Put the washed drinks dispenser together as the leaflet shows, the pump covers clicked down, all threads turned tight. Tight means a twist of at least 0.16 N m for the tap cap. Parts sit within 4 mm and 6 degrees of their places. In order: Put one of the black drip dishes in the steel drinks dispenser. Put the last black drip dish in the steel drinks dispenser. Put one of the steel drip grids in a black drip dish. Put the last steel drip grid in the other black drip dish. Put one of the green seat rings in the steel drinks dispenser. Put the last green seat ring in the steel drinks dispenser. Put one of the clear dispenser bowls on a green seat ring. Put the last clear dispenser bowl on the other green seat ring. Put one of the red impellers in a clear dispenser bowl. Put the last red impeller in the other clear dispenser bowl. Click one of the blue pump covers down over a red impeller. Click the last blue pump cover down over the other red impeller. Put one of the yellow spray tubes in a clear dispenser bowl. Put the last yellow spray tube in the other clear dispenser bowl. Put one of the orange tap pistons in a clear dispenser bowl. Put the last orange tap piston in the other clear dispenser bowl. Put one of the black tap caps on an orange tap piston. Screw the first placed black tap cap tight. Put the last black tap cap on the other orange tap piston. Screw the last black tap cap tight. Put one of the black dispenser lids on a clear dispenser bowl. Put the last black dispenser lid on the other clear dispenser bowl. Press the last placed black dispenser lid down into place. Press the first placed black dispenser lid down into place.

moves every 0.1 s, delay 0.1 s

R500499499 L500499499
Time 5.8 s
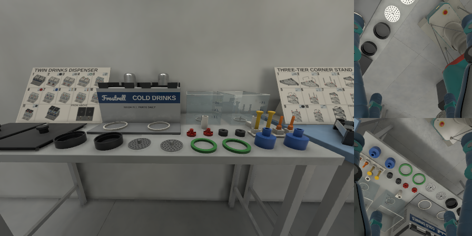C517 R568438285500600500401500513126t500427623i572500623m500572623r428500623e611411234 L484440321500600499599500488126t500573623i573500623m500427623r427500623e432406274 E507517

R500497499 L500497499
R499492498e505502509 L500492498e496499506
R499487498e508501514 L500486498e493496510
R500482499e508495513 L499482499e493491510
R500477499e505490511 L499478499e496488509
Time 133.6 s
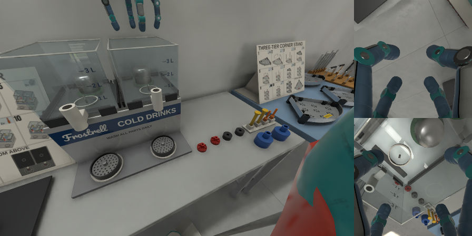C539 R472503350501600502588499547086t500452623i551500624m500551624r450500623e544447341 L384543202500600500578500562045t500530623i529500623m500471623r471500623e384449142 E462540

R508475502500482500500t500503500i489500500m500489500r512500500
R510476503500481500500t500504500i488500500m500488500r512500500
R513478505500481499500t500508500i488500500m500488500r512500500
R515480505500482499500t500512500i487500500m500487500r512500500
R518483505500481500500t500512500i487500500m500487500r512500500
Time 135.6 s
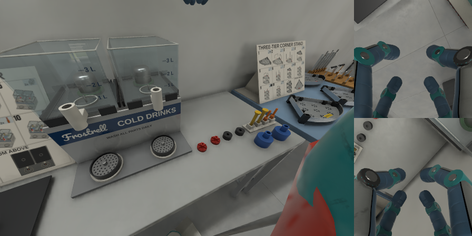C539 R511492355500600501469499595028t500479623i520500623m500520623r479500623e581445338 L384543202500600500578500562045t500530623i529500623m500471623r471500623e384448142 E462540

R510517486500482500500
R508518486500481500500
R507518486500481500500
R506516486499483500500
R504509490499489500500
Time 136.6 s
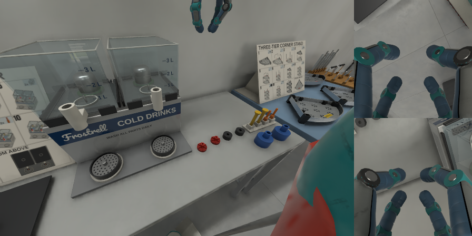C539 R517505346499600501431499572028t500479623i521500623m500520623r479500623e589449336 L384543202500600500578500562045t500530623i529500623m500471623r471500623e384448142 E462540

R504514487500485499500
R504518484500482500500
R503518484500482501500
R503518484500481500500e501502500
R503518484500481500500
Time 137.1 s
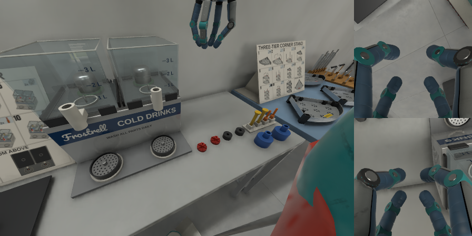C539 R518514339499600501414499550028t500479623i521500623m500520623r479500623e591451336 L384543202500600500578500562045t500530623i529500623m500471623r471500623e384448142 E462540

R502518485500481500500
R502519485500481500500
R502519485500482500500
R502520486500482500500
R502520487500481500500
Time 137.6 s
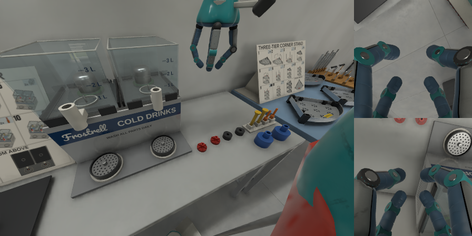C539 R519524332500600501402499517028t500479623i521500623m500520623r479500623e590454337 L384543202500600500578500562045t500530623i529500623m500471623r471500623e384448142 E462540

R502520488500481500500
R502521489500481500500
R502521489500481500500
R501521490500482500500
R501522491500482500500
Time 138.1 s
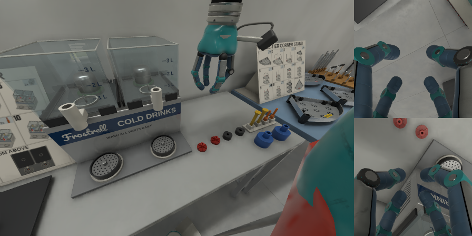C539 R520536326500600501402500482028t500479623i521500623m500520623r479500623e589460338 L384543202500600500578500562045t500530623i529500623m500471623r471500623e384448142 E462540

R502522491500481500500
R502522492500481500500
R501522493500482500500
R501522493500482500500
R501523494500481500500e492511503
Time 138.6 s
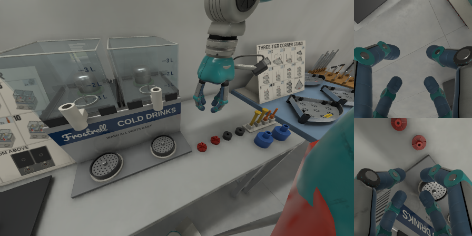C539 R520549322500600500414500450028t500479623i521500623m500520623r479500623e586467340 L384543202500600500578500562045t500530623i529500623m500471623r471500623e384448142 E462540

R501523494500481500500
R501522496500482500500
R501522496500482500500
R501520497500485500500
R501519497500489500500
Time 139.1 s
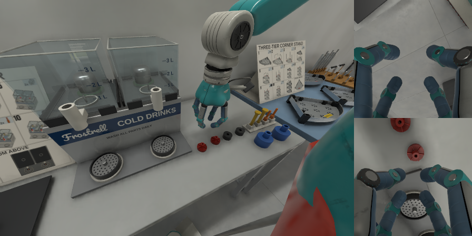C539 R521563319500600500437500422028t500479623i521500623m500520623r479500623e581476341 L384543202500600500578500562045t500530623i529500623m500471623r471500623e384448142 E462540

R501526497500494500500
R501533498
R501531498
R501523499
R500512500
